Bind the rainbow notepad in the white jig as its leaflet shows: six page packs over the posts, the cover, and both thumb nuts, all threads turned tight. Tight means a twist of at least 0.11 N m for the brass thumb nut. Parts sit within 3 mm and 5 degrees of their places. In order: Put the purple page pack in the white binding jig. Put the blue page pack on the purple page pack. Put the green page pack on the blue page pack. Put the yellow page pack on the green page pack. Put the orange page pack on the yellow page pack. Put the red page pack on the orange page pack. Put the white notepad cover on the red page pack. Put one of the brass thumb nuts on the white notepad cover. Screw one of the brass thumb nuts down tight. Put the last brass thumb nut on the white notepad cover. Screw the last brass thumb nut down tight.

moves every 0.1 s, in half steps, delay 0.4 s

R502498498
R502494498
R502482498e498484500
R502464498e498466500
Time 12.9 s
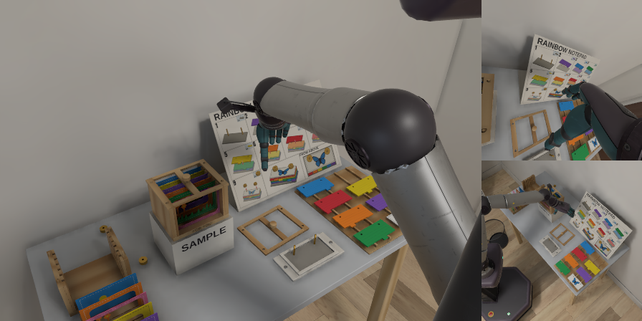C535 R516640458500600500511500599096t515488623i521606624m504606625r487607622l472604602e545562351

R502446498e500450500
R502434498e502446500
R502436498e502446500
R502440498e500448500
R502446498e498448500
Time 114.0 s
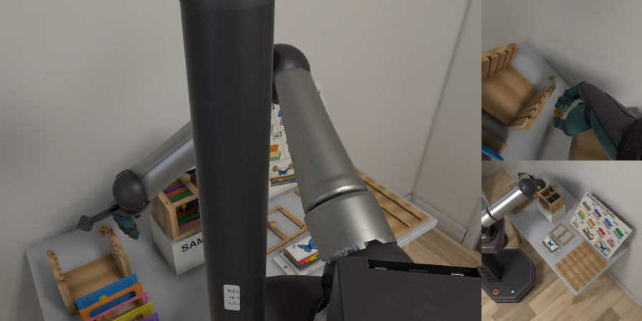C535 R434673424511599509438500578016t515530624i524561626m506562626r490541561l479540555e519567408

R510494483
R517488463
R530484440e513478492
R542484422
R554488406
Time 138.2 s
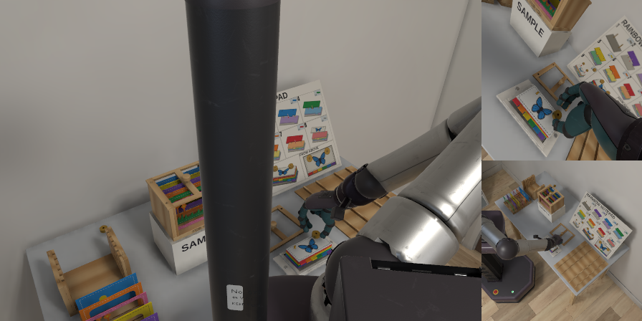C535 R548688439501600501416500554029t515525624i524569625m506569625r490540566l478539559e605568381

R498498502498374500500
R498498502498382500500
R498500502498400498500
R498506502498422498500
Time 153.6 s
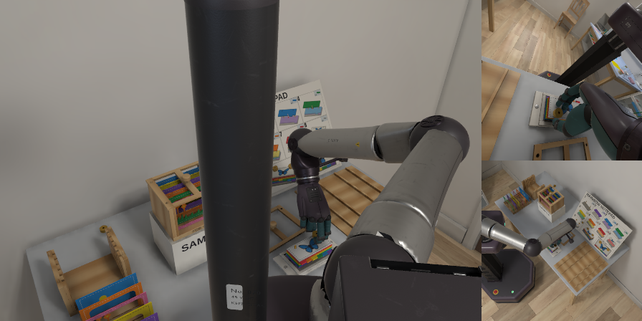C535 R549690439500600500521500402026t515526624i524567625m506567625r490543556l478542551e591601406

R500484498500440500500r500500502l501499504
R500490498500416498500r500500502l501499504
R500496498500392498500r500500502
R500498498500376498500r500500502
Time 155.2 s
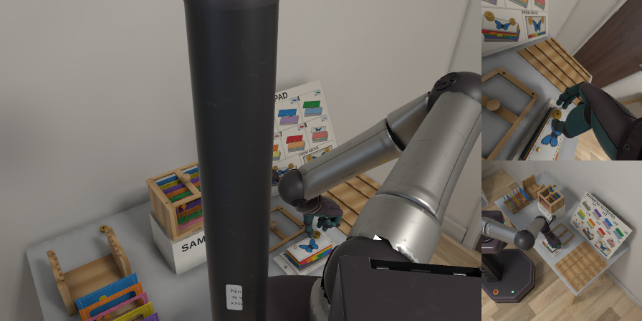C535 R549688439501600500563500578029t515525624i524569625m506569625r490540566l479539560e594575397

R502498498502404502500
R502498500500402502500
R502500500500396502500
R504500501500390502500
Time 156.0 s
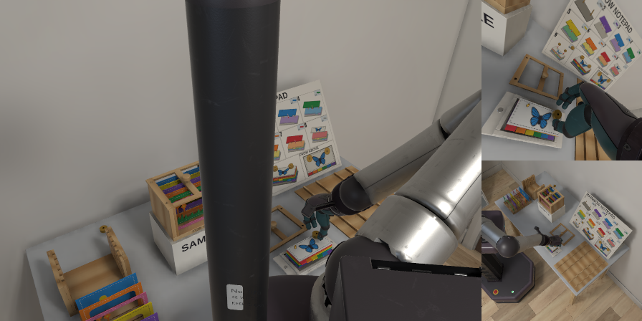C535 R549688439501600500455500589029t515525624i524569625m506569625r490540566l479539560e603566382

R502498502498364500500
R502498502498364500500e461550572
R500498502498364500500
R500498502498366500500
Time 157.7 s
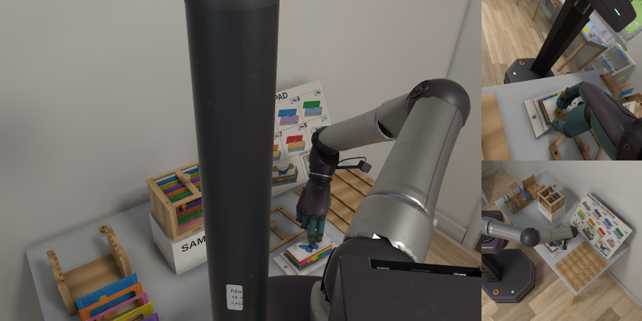C535 R549690439500600500467500406029t515525624i524569625m506569625r490540566l479539560e586583405

Rt500504500i500495500m500496500
R500500500500502500500t500504500i500494500m500496500
R500500498500516500500t500504500m500501500
R500502498500534500500i500499499
R500502498500562500500t500501500i499497499m500499500
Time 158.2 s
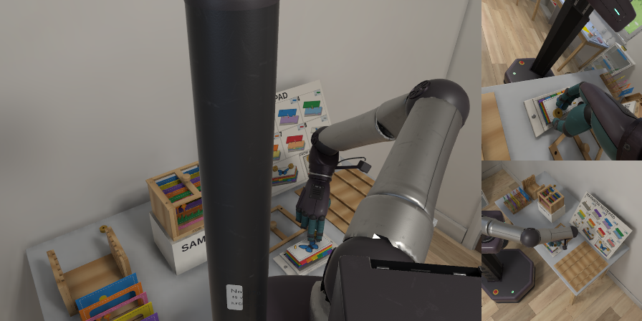C535 R549690439500600500467500406020t515528624i524564625m506563625r490540566l479539560e586583406

R500500498500584500500t501506498i499495498m500497499r500500499l500500499
R500500498502608502500t502510497i499493498m500495498r500500497l501500497
R502498498502624502500m500495498
R502498498502634502500t502511497r500500497
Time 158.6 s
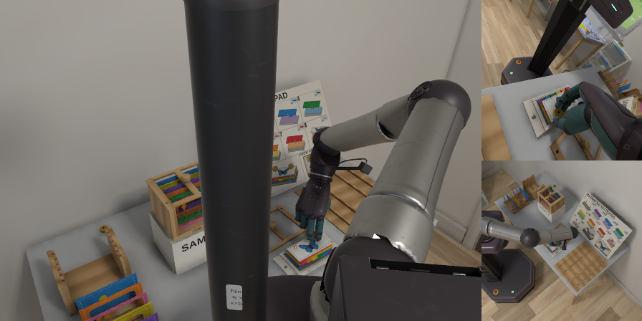C535 R549690439501600500456500410017t515531624i524562625m506563625r490540566l479539560e588583404

R502498498500638502500i498494499r500500497l501500497
R500498498500638502500
R500498498500640502500r500500497
R500498498502640500500r500500497l500500498
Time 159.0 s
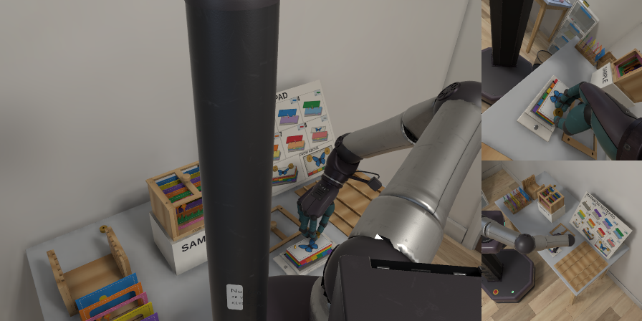C535 R549690439501600500416501446015t515531624i525561625m506561624r490540563l479539557e596580397

R502498498502638500500
R502498498502630500500
R502498498502622500500r499501498l500501499e496494503
R501498496502612500500
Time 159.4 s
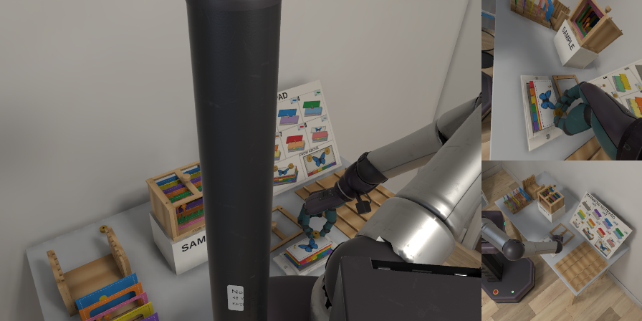C535 R549690439500600499406500535014t515531624i524560626m506561624r490540560l480539554e605571383

R499498496500604498500
R499498496500600498500r500501499l500501499e479522541
R500498498500598498500
R499500496500598498500
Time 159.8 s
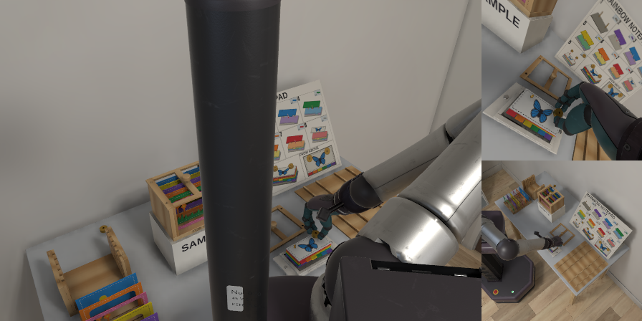C535 R549690440499600500449500586015t515531624i524561626m506561625r490540558l479539553e605568381

R500498498500600498500r500502499l500501499e460538562
R500498498500606498500
R500498498500614498500e452552565
R500498498500624498500
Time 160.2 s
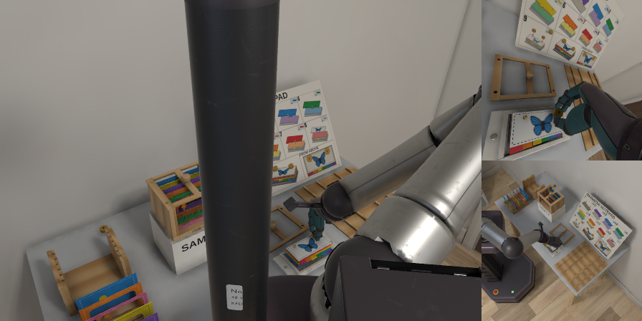C535 R549690439499600500516500599015t515531624i524561626m506561625r490541557l478541551e601573389

R500500498500630498500e453562557
R500500498500618498500
R499500496498598498500
R500498498498562500500t505511497
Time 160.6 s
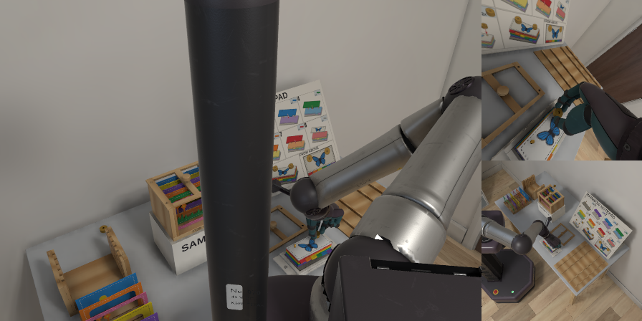C535 R549690439499600500572500569015t514531624i524561626m506561625r490543556l478542551e593581400

Rt505509498i499495498m500497499
Rt505507498i499496498
R500498498500502500500t505508498
Rt506509498i499495499
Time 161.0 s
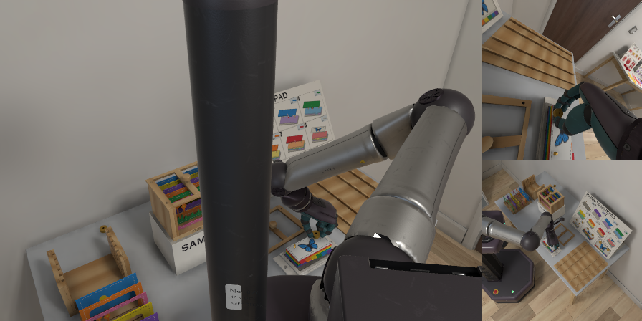C535 R549690439500600501599500515014t513531624i524560626m506561625r490543556l478542551e588588405

Rt506511497m499496498
Rt503505499i499497499m500498499
Rt499500500i500500499m501500500
Rt499497500i500502499m501502500
Rt500495500i500504500m500504500
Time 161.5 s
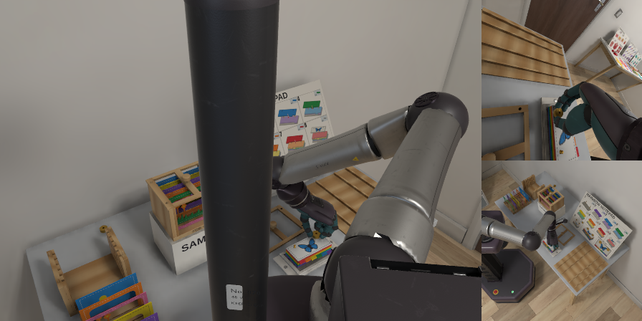C535 R549690439500600500600500502015t514531624i524561626m506562625r490543556l478542551e588589406

Rt501494500i500507500m499506500r500499502l500499501
Rt501496500i499506500r500497503l501498505
Rt501498500m500503500r500498506l500499504
Rt501500500r500499504l501498504
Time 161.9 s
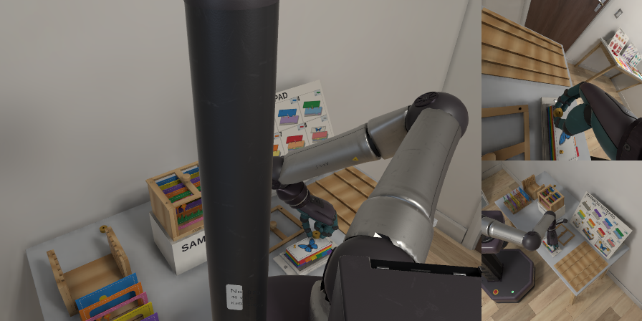C535 R549690439500600500600500502019t513529624i525562625m507563625r490543556l478542551e588589406

R502494500500492500500l501499504
R502486500500476500500r500500502l501499504
R502482498500454500500r500500502e514474484
R500488498500434500500r500500502e517468480
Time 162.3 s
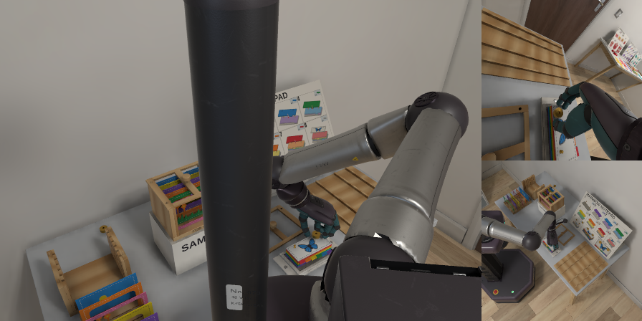C535 R549690439500600500600500502029t514525624i524569625m506569625r490540560l478540555e588589406

R500494498502414500500r500500502l500500501e526464470
R502498498502398500500r500500502
R502498498500392500500r500500502
R499498496500394500500e543454446
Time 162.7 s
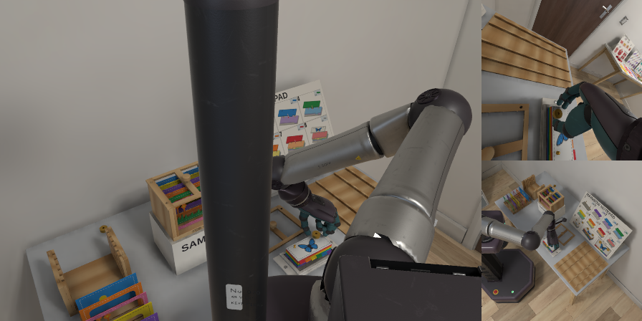C535 R549689439500600500599500514029t514525624i523569625m506569625r490540563l479539559e588587405

R499498496500400500500
R499498496500408500500e545468442
R499498496500414500500
R500498498500422502500
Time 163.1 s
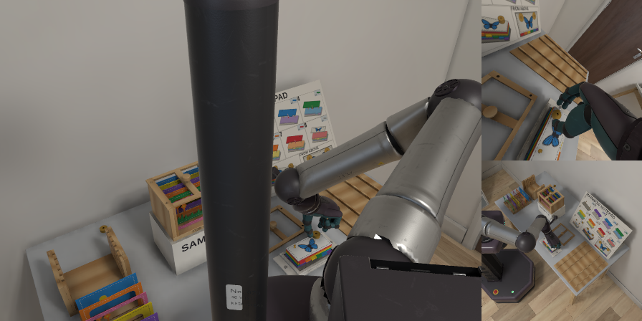C535 R549688440500600500577500564029t515525624i523569625m506569625r490540565l479539559e593580399

R502504498500432502500
R502514500500442502500
R502518498500458502500
hold
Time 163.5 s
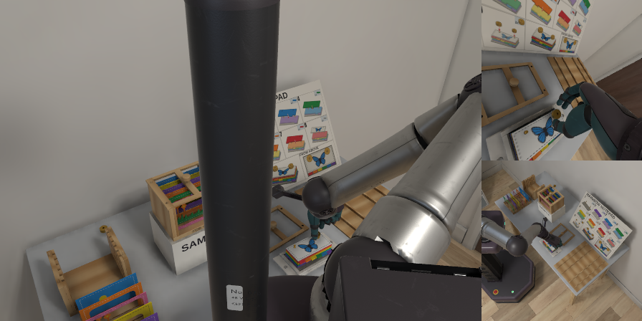C535 R549688439501600500530500595029t515525624i523569625m506569625r490540566l479539559e600573390

hold
R500500500502498500500
hold
hold
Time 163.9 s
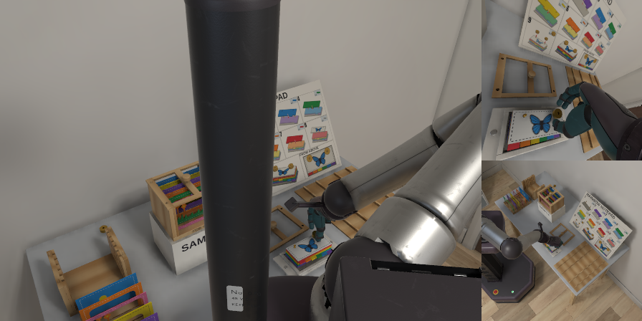C535 R549690439500600500492500600029t515525624i523569625m506569625r490540566l479539559e604571384

hold
R499500496t500504500i500495500m500495500
Ri500490500
Rt500504500i500496500m500495500
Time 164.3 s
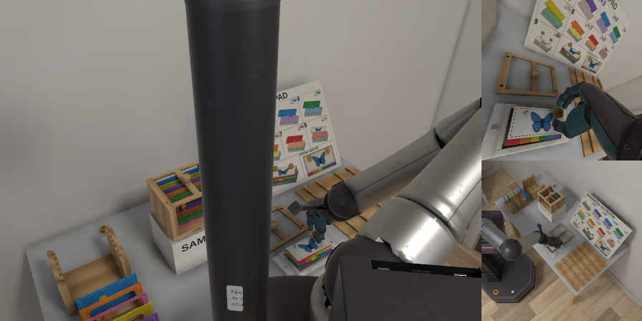C535 R549691439500600500490500599029t515525624i523569625m506569625r490540566l479539559e605572384

R500500498500502500500t500504500i500495500m500495500
R500502498500516500500t500504500i501500500m500495500e501512508
R500504498500532500500t500499500i501500500m500499500
R500504498500542500500t501505499i499498499m500499499
R499504496500546500500t502510497i498495499m499496498r500500497l500500498
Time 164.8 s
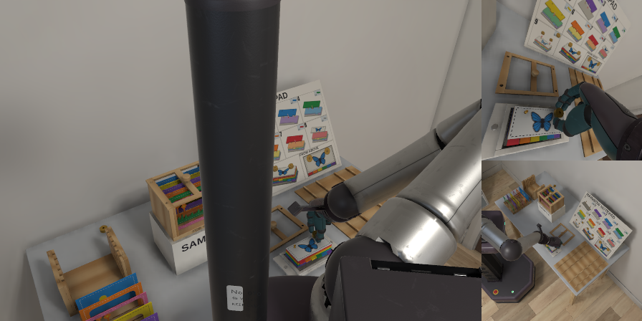C535 R549691439500600500490500599019t515529624i524563625m506564625r490540566l479539559e605572384

R497502496500548500500t504514496i498494498m499494497l501500497e488526528
R498502498500550500500i499494498r500500497
R498502498500550500500t505513497i499493498r500500497l501501497
R500502498500548500500m500495498r500500497
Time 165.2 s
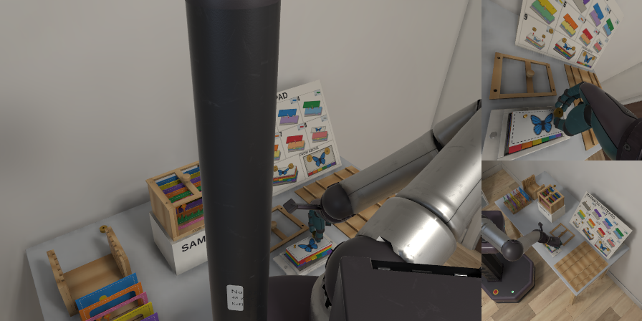C535 R549691439500600500507500600017t513530624i524562625m507562625r490540566l479539559e604574387

R500502498500548500500r500500497l500500498e480526531
R500502498500548500500m500494498r500500497l500500498
R500502498500550498500
R500502498500550498500t507512497r500501498l500501498e478528531
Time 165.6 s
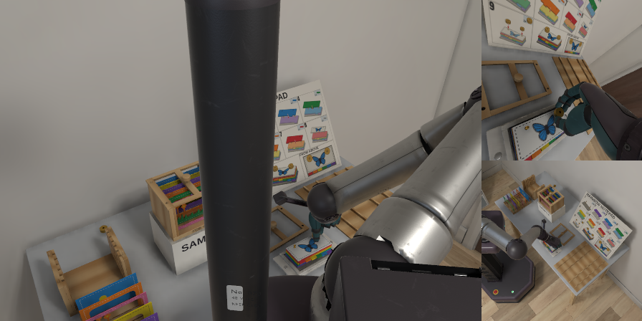C535 R549691439500600500535500594014t512532623i524561625m506561624r490540562l479539556e601578392

R500502498500550498500
R500502498500548500500
R500502498500548500500t508513496r499501499l500501499
R500502498500548500500e483530522
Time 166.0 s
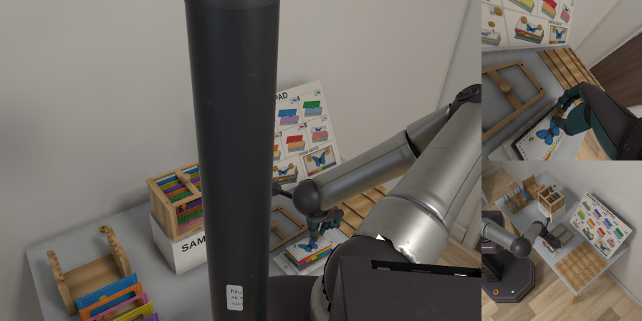C535 R549691439500600500557500582014t512532624i524561625m506561625r491540559l479540553e599581395

R500502498500550500500
R500502498500550500500r500501499l500501499
R500502498500550500500
R500502498500548498500
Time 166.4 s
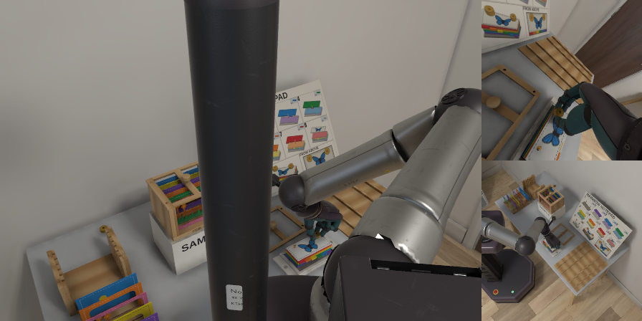C535 R549691439500600500578500563014t512532624i524560625m506561625r490541557l479541552e595585399

R500502498500548498500
R500502498500546500500e488528514
R500502498500534500500
hold
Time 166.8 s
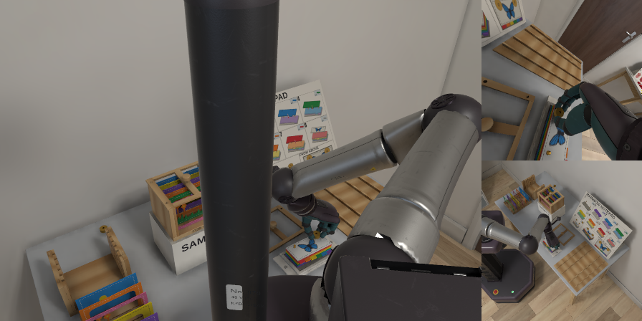C535 R549691439500600500592500538014t513532624i524560625m506561625r490542556l478542551e593589403

hold
hold
R502496498t505509497i499495498m500495498
R502492498t502503499i500498499m500498499
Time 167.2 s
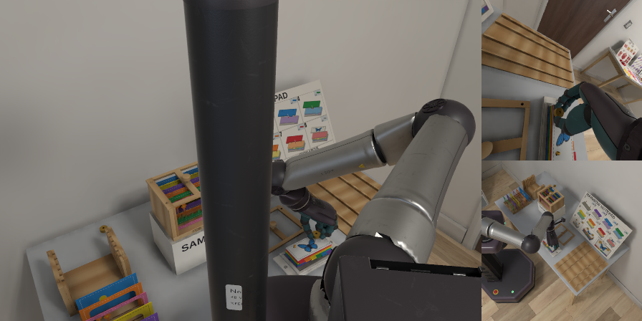C535 R549691439500600500599500513014t513532624i524560625m506561625r490542556l478542551e591593405

R502490498t500499500i500501500m500501500
R500490498500498500500t500497500i500503500m500503500
R500488498500484500500t500496500i500505500m500505500
R500484498500468500500t501494500i500507500m500507500r500500503l500498504
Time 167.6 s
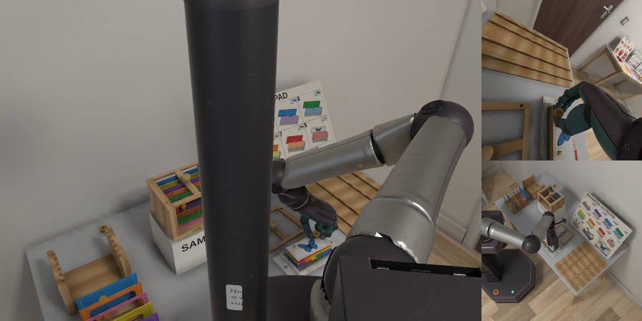C535 R549691439500600500599500511014t514532624i524561625m506561625r490542556l478542551e590593405

R500486498500446500500t501496500r500499504l500499503
R502492498500428500500r500500505l501498506e527466472
R502496498500412500500r500500504l500500503e534462463
R500498498500400500500r500500503l500500503
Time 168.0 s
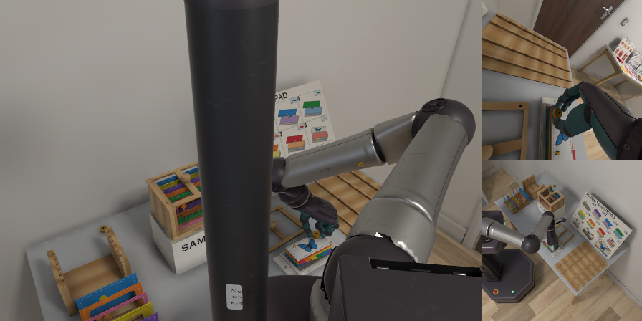C535 R549689439500600500599500515022t514527624i524565625m506565625r490542556l478542551e591590404

R499498496500400500500l500500502e545454446
R499498496500404502500r500500502
R500498498502410502500
R502498498502416502500r500500502l501500501e539466442
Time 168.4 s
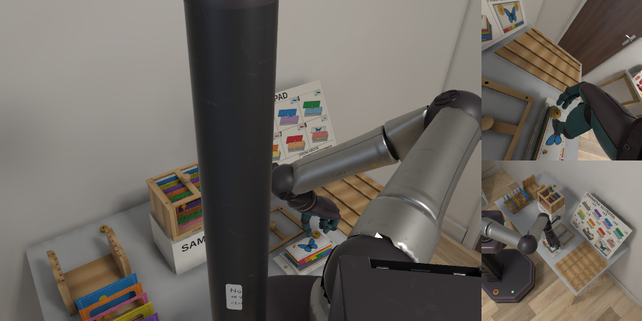C535 R549688439500600500583500556030t514524624i524569625m506569625r490542562l478540557e596584399

R500498498500424500500r500499501
R500500498500430500500l500499501
R500510498500440500500r500499501l500499501
R502518498500450502500e523504475
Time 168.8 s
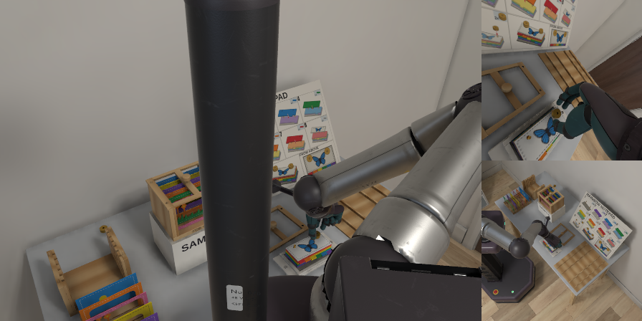C535 R549688439500600500546500589030t514524624i524569625m506569625r490542564l478540558e601578391

R502516498500468502500
hold
hold
hold
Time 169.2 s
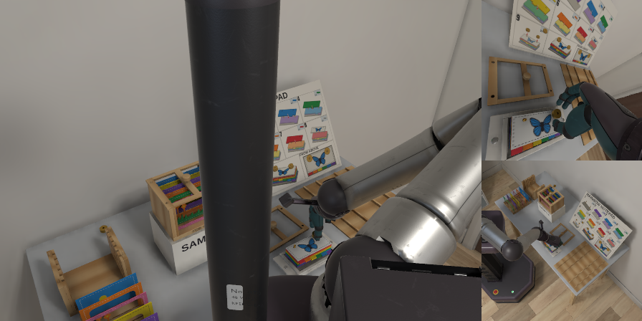C535 R549689439501600500500500600030t514524624i524569625m506569625r490541566l478539560e606573384

R500500498t501504500i500495500m500495500
Rt501500500i500499500m501500500
Rt501505500i499498500m500498500r500500499l500500499
R500500498500502500500t500508500i500495500m500496500r500499500l501500500
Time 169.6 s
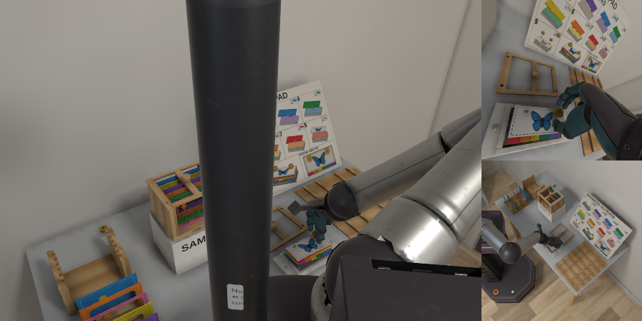C535 R549691439500600500490500599030t514524624i524569625m506569625r490541566l479539560e607574383

R500502498500516500500i500496500m500496500
R500504498500530500500t500502500i500495500m500496500r500500501
R498504498500542500500t500499500i500499500m500500501
R498504498500546500500t501504499i499497499m500498499r500501499l500500499e493530525
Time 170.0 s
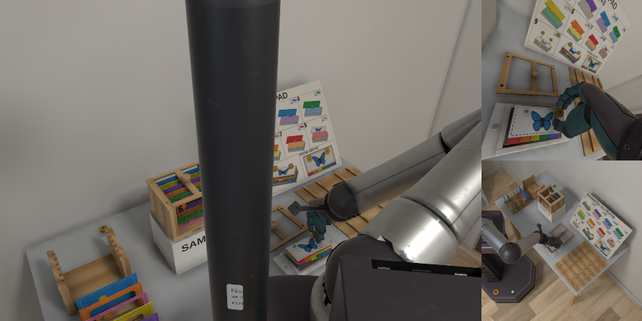C535 R549691439500600500490500600022t515529624i524566625m506566625r490540565l479539559e607574382

R498504498500548500500t502510497i499495498m500496498r500500497l500500497
R499504496500548500500t504514496i499494498m500494497
R500502498500548500500r500500497l501500497
R500502498500548498500r500500497l501501497e482530533
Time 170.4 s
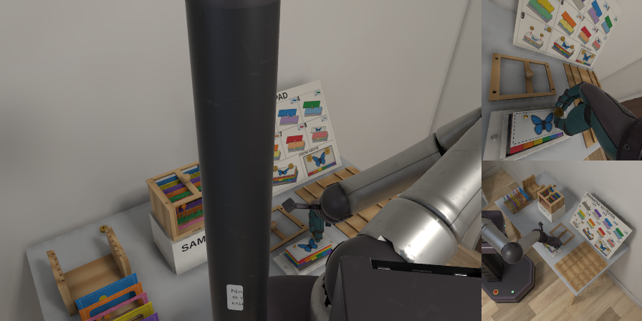C535 R549691439500600500511500599017t514531624i524563625m506563625r490540566l479539560e606577386

R500502498500550498500m499495498r500500497
R500502498500550500500t506512497r500500497l500500498
R500502498502548500500r500500497l500500498
R500502498502548500500
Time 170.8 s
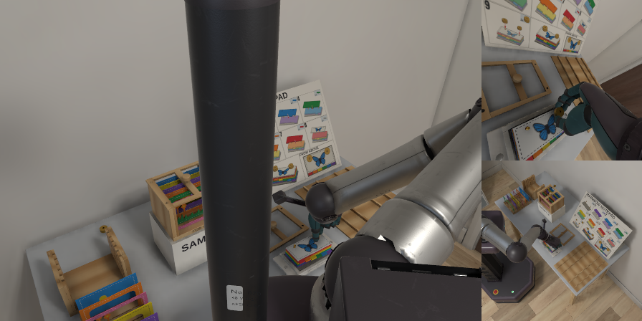C535 R549691439500600500538500592014t512533623i524562625m507562624r490540562l479539556e604581390

R500502498500548498500t508511497i498494498r499501498l500501498e480530529
R502502498500550498500
R502502498500550500500t509511497
R502502498500550500500t509511497r500501499l500501499
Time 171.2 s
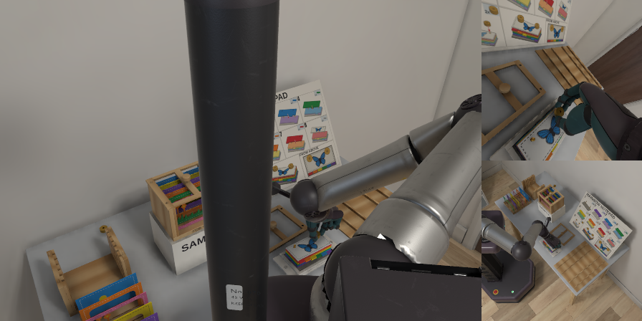C535 R549691439500600500563500578013t511534623i524561625m506563624r491540559l479540553e601586395

R500502498500550500500
R500502498500550500500
R500502500500548500500t510512497i498493498m500497499r500501499e484530518
R500502500500548500500
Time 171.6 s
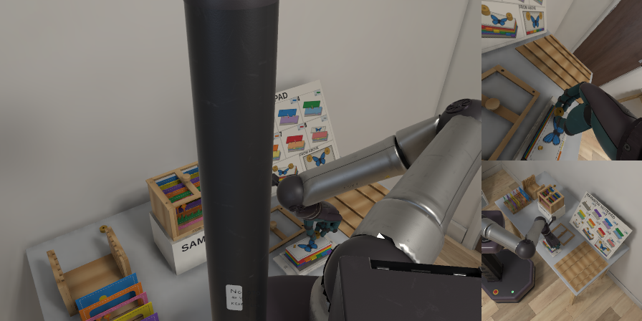C535 R549691439500600501580500560013t512533623i524562625m506562624r490541557l479540552e598589398

R500502500500548500500
R500502500500548500500
R500502498498534500500
R502502498
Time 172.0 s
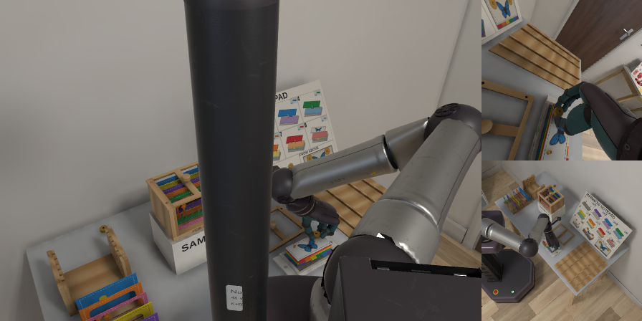C535 R549691439500600501595500532013t511533623i524562625m506561624r490542556l478541551e595594402

hold
hold
R500496500t507509497i499494498m500498499r500501500
R500492500t502503499i500498499m500499500
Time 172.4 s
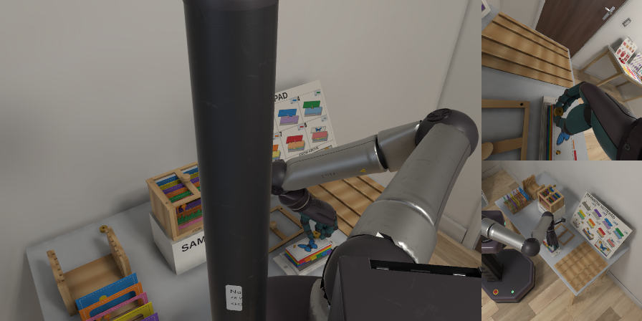C535 R549691439500600500599500511014t513533624i524562625m506561624r490542556l478541551e593597404

R500490500t500499500i500501500m500501500r500499500
R502490498502498500500t500497500i500503500m500504500r500499500
R502486498502486500500t500496500i500505500m500506500
R502484498500468500500t501494500i500505500m500506501r500500503l500500503e511480489
R500486498500446500500r500499504l500499503e516472482
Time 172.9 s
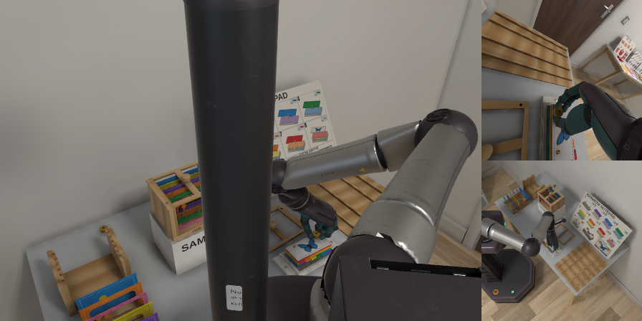C535 R549691439500600500599500511015t513532624i524563625m506561624r490543556l478541551e593597404

R500492498500428500500m500502501r500499507l501498506e527466472
R500496498500410500500e532458464
R502498498500400500500m500501500r500499504l500500503
R500498498500398500500r500500502l500500502
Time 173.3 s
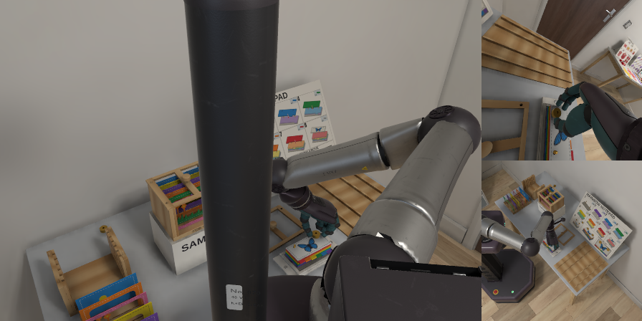C535 R549689439500600500598500522026t514527624i524568625m506567624r490542558l478541553e595593402

R499500496500404500500t501500500r500500502l500500502e545456442
R499498496500410500500
R501498496502416500500
R502498498502424502500e531466445
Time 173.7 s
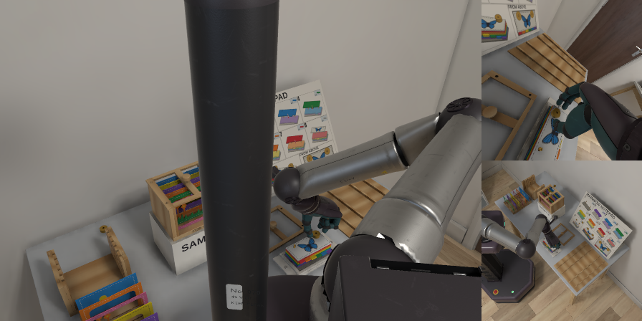C535 R549688439500600500578500562029t514525624i524569625m506568625r490540564l479539557e599587398

R500502498500432502500
R500510498500440502500e522488465
R500516498500450500500e519500475
R502516498500466500500e514506484
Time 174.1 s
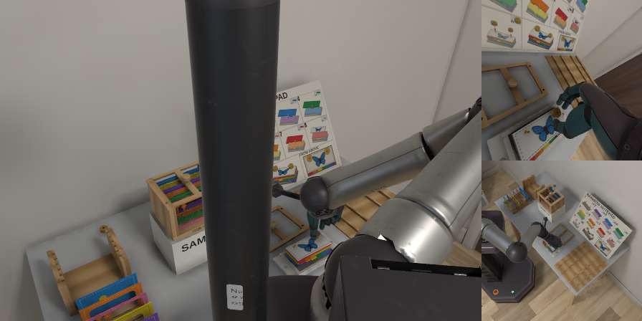C535 R549688439501600500528500596029t515525624i524569625m506569625r490540566l479539559e606578386

Re507504493
hold
hold
hold
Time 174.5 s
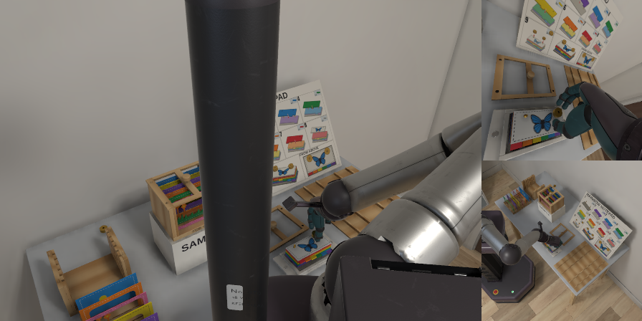C535 R549689439501600500497500600029t515525624i524569625m506569625r490540566l479539559e609576382

hold
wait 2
R498500500
hold
hold
